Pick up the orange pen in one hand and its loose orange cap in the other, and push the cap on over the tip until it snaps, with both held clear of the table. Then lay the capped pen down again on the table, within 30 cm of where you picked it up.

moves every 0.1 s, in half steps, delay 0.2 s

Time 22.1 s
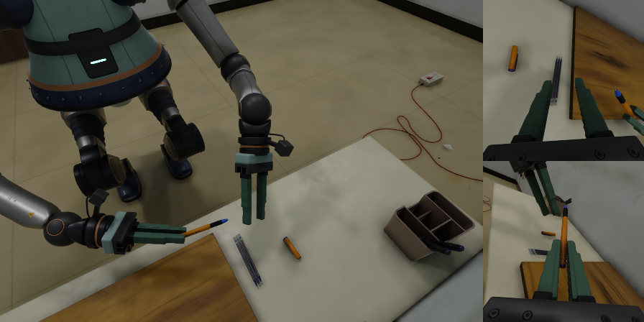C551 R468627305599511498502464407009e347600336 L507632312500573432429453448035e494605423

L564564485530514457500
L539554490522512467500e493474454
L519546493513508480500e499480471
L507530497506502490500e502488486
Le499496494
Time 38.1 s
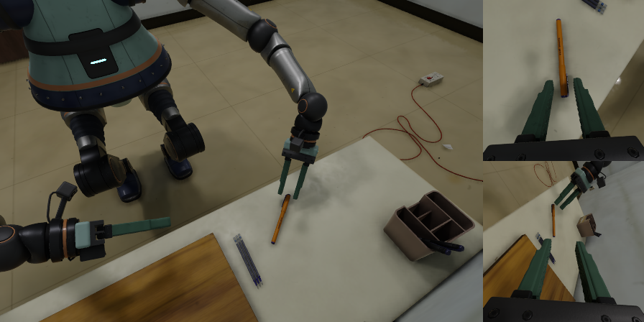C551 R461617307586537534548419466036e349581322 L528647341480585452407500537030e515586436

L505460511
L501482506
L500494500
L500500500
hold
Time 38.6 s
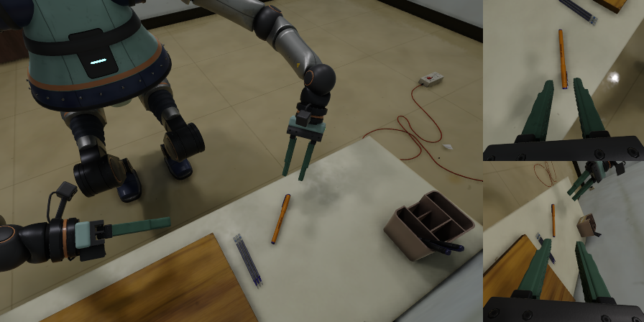C551 R461617307586537534548419466036e349581322 L530634344480585451407500537030e518580441

hold
hold
hold
hold
hold
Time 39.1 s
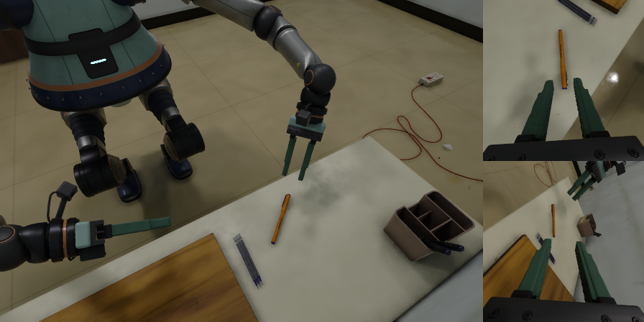C551 R461617307586537534548419466036e349581322 L530634344480585451407499538030e518580441

hold
hold
hold
hold
hold
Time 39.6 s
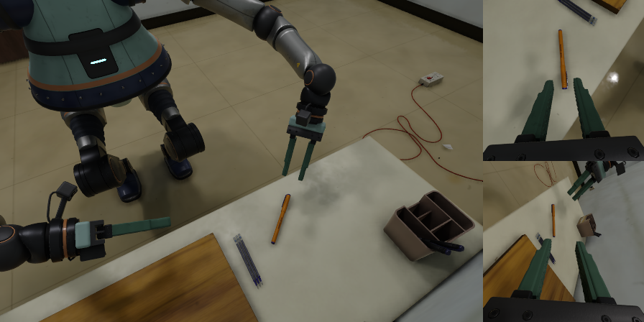C551 R461617307586537534548419466036e349581322 L530634344480585452407499538030e518580441

done
